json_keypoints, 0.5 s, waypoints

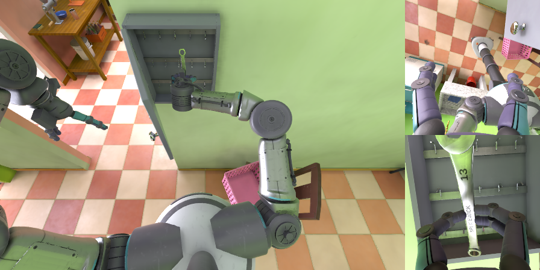R 504 -47 1531, 91 -11 -40, 13 99 1, 8, tips 0 -13 86, 8 7 85, -8 7 85. L 284 212 1616, 0 0 -100, 0 -100 0, 83, tips 0 50 96, 8 -49 97, -8 -49 97. Camera 45 -14 1926, 48 -10 -87, -21 -98 0
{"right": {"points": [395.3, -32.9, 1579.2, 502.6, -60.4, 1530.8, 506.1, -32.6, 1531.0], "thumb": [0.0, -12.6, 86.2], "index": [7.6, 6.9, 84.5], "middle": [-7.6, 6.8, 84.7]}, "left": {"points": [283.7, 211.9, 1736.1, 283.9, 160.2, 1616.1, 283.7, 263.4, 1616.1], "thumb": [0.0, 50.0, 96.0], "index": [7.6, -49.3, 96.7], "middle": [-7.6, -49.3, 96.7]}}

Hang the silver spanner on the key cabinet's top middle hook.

{"right": {"points": [425.9, -26.7, 1583.9, 533.7, -50.0, 1535.6, 536.0, -30.1, 1535.4], "thumb": [0.0, -6.6, 81.2], "index": [7.6, 3.4, 82.5], "middle": [-7.6, 3.3, 82.7]}, "left": {"points": [283.6, 211.9, 1736.1, 283.7, 160.2, 1616.2, 283.5, 263.4, 1616.1]}}
